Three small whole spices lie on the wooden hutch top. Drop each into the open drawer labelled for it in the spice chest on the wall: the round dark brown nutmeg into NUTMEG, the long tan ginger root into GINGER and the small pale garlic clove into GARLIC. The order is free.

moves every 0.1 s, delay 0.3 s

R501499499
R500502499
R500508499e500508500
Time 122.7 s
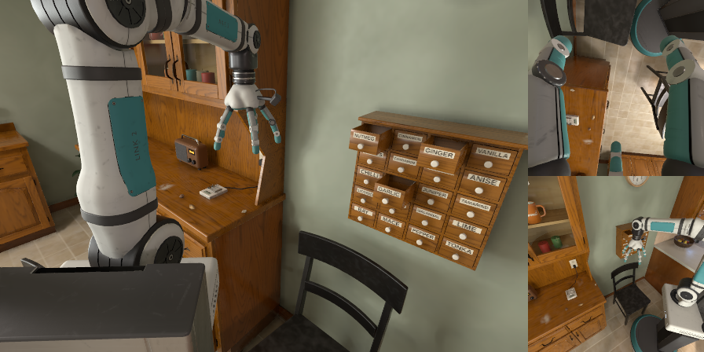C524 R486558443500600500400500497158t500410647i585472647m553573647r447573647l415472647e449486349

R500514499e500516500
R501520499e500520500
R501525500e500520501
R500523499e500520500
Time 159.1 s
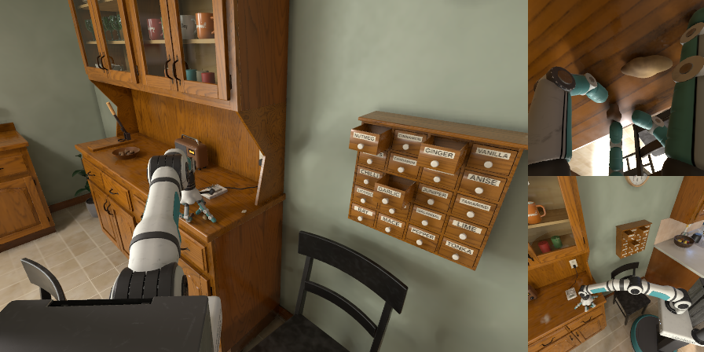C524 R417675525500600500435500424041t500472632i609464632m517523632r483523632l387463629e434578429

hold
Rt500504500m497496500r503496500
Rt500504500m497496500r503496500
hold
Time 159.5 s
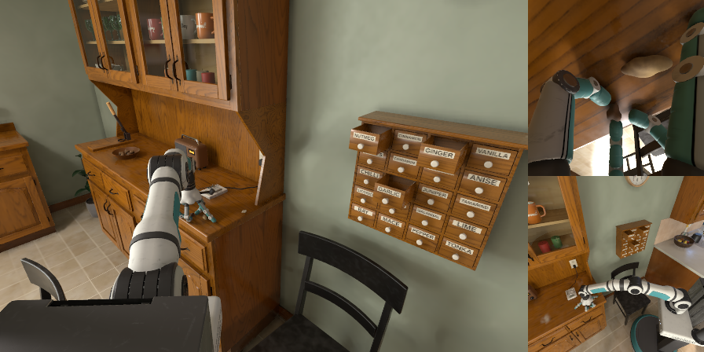C524 R417675524500600500435500424030t500477632i609464632m514519632r486519632l387463629e434579429

Rt500504500m497496500r503496500
Rt500499500m497496500r499500500
hold
Rt500502499i503499497m500500499r501498499l501500501
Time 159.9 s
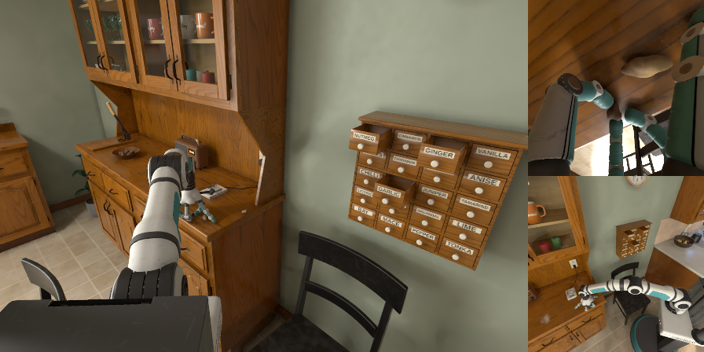C524 R417675524500600500435500424021t500481632i609464632m511515632r489515632l387463629e434579429

Rt500505498i499500500m500499498r503497498l505501504
Rt500504498i497501502m500500499r502497498l506502505
Ri497501503r501498499l506502505
Rt500502499r501497499l506502505
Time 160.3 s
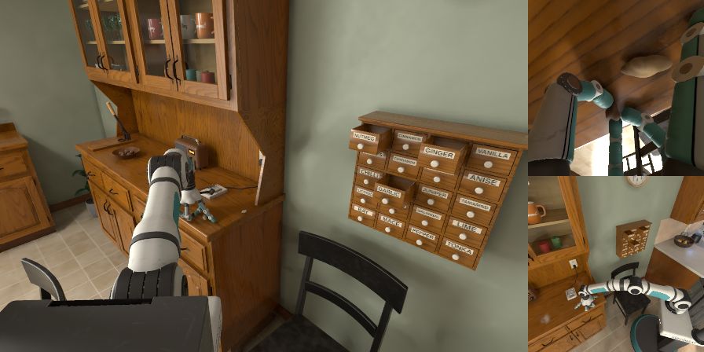C524 R417675524500600500435500424019t500481632i609464632m509513632r489515632l387463629e434579429

Ri498501502m499499499l506502505
Rt500502499i497501502r502496498l506502505
R501500499i496501503l506502505
R501498499l506502505
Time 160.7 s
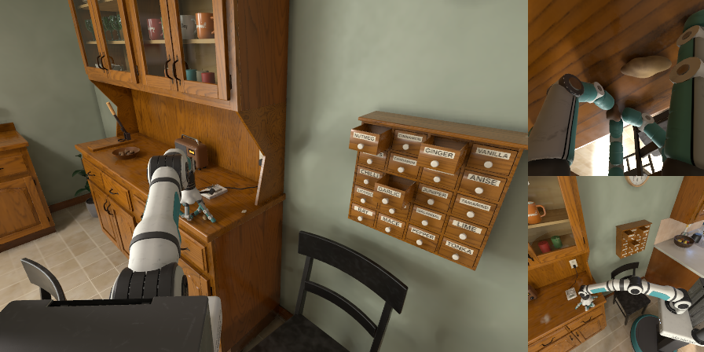C524 R417675525500600500435500424018t500482632i607465635m509513632r489515633l393465634e434579429

R501495499t500503499i494502504l505502503
R501492499t500502499m499499500r501499499l503501502
R501490499i495501503
R501488499i495502503r501499499
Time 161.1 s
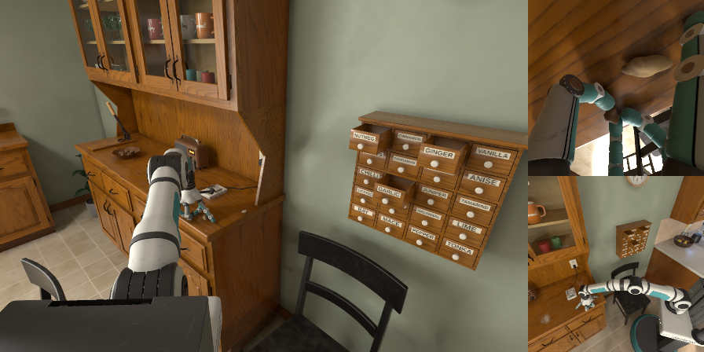C524 R417675525500600500435500424015t500484631i605466636m509512631r491512631l396466637e434578429

R501487498i495502503
R501487498t500500501r501499500l495499497
R501487499i499500500l494498496
Ri502499499
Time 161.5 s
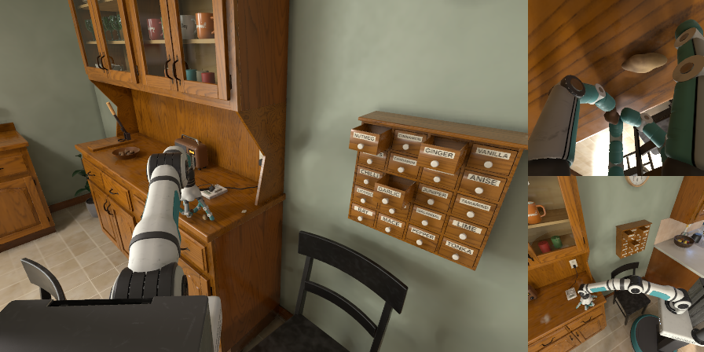C524 R417670525500600500435500424013t500485631i598468640m508511631r491513631l402468641e434576428

R501497499i503499498l496499497
Rt500501499i504499498
Ri503499498l497499497
R501498497
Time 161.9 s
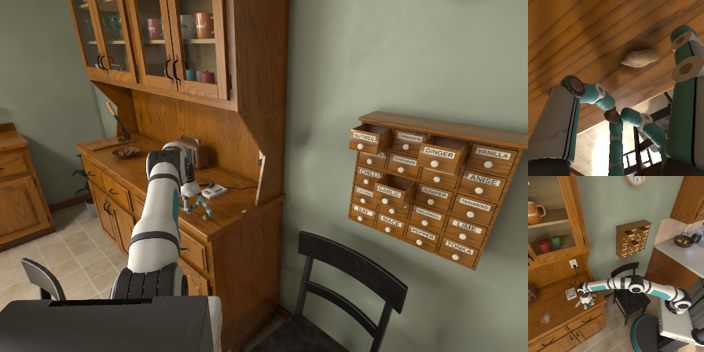C524 R417667525500600500435500424014t500484632i597468641m508511631r491512632l397467638e434574428

R501492491501502500500i502499499
R502485483501504500500
R503478474502505500500
R505474468502507500500r500499499
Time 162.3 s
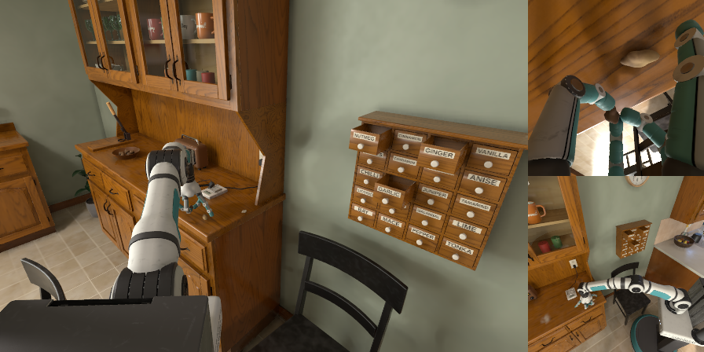C524 R417666524500600500435500424013t500484632i600467639m508511631r491512632l397467638e434571427

R508469464503509501500i501500499
R513467463503511501500
R520466464503512500500t500502499r500498499
R527468468503512500500i498501501l496499497
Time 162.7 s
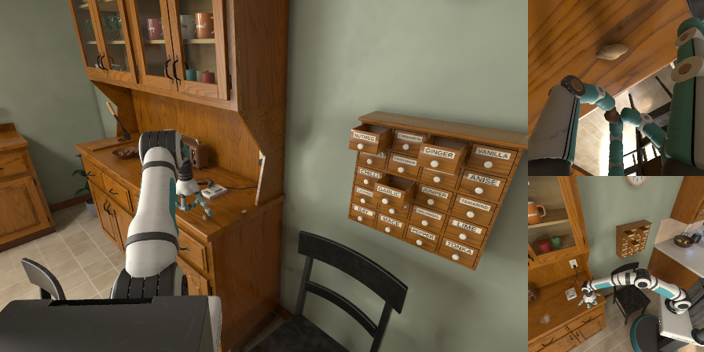C524 R419657513500600504428502431013t500484632i602467638m508511631r491512632l398467639e436551415

R533469473503512500500i496501502m499499500r501498499l497499498
R538470476503512500500i495501503
R540471478503512500500
R540472479504512500500t500502499i497501502l500499500
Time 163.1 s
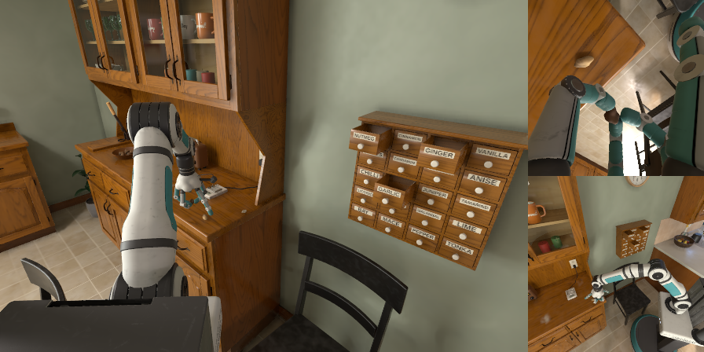C524 R429642498500600510416505445013t500485631i601467638m508511631r491512632l398467639e442534399

R540472479504512500500i497501502l501500501
R540472479503512500500i499501501
R540472479503512500500t500501500l500500499
R540472480504512500500i502500499
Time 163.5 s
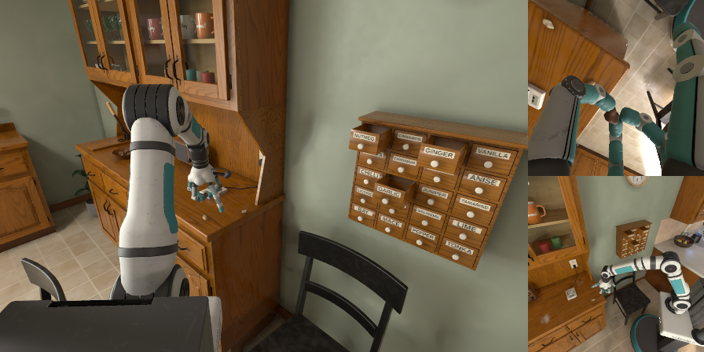C524 R447630490501599516408507463013t500485631i597468641m508511631r491512632l396466637e448525385

R540472479504512500500
R540473479504512500500i502499499l496499497
R540472479504511500500t500502499
R540472479503512500500
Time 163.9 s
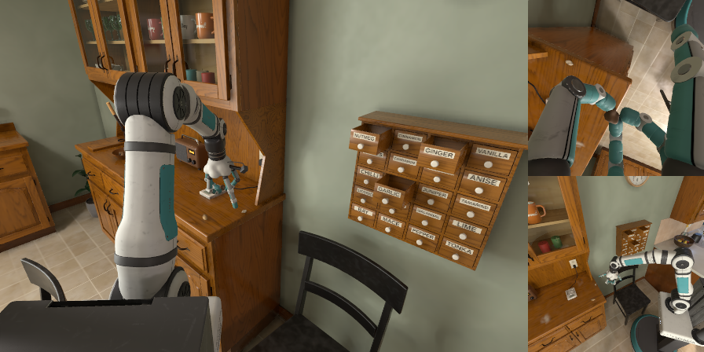C524 R465617482504598521402508481013t500485632i597469641m508511631r491512632l400467640e452520372

R540472479503512499500
R540472480504512499500r502497499
R539472479504512500500
R539472479504512500500r501498499
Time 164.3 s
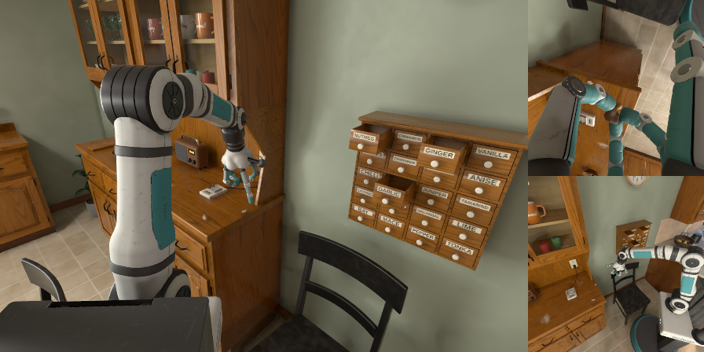C524 R484605474508596526400508500013t500485632i599468640m508511631r491512632l398467638e453517362

R540472479504512499500i501500499
R540473479504512499500
R539473480504512499500
R540472480504512499500
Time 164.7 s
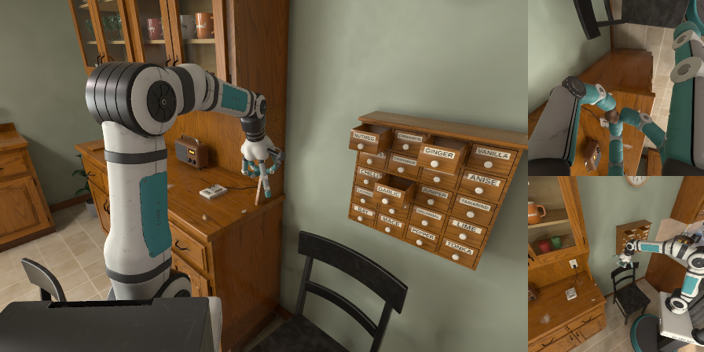C524 R502593466513594531402507519012t500485632i599468640m508511631r491512633l398467638e452516354

R540473479504512499500
R539473480504512499500
R539472480505511499500
R539472480505511499500
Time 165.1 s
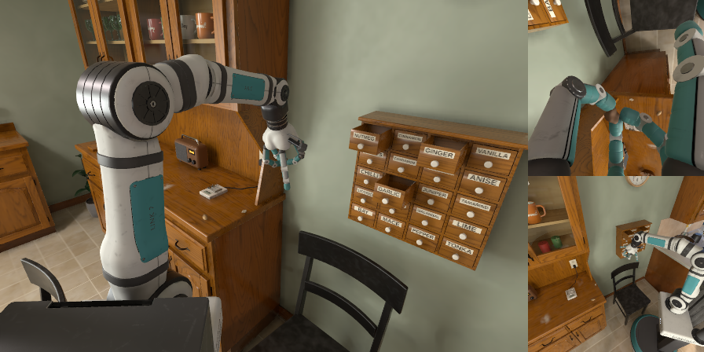C524 R520581457519592534407506537012t500485632i599468640m508511631r491512632l398467638e452516351

R538473480504512499500
R537475481504511499500
R533478483503510499500
R528480485503509499500
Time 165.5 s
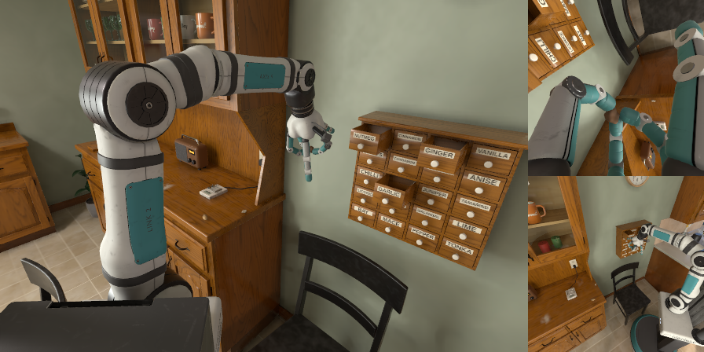C524 R538568449526589536415503553012t500485632i599468640m508511631r491512632l398467638e454516352

R523483488503507499500
R518488490502505499500
R509493495m499500500r502497498
R502497498
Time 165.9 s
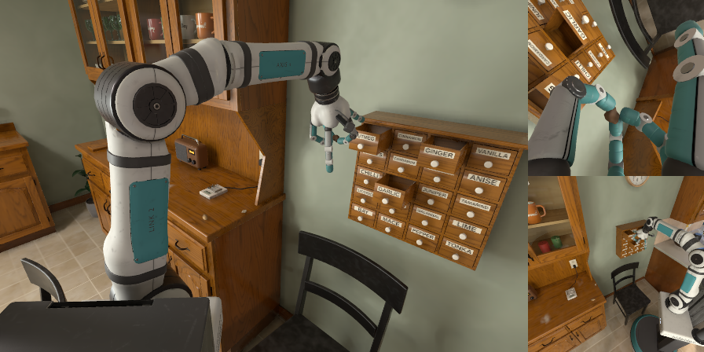C524 R552559443532587537424500565012t500485632i599468640m508511631r491512632l398467638e457516353

hold
hold
hold
hold
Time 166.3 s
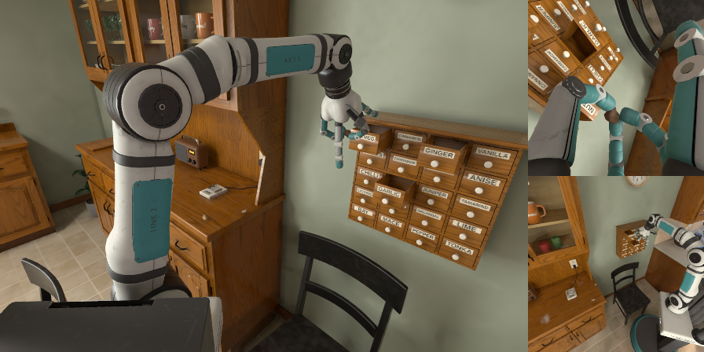C524 R556556441533587537426500567012t500485632i599468640m507511632r491512632l398467638e458516354

R499500500
R499500501
hold
R499499500
R499499499
hold
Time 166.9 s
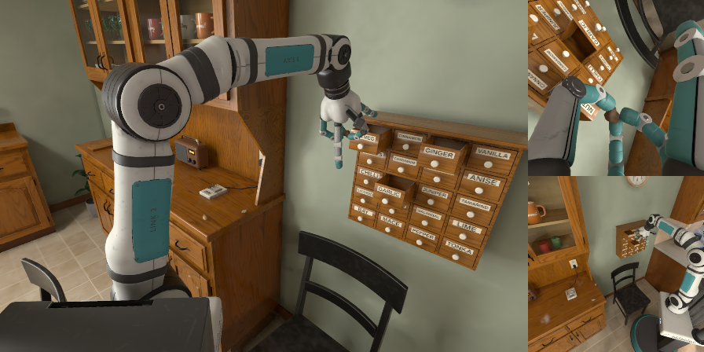C524 R556556442534587537426500567012t500485632i599468640m507511632r491512632l398467638e458516354

R503499502
R510497508500501500500
R517497515
R523496521
R528495526
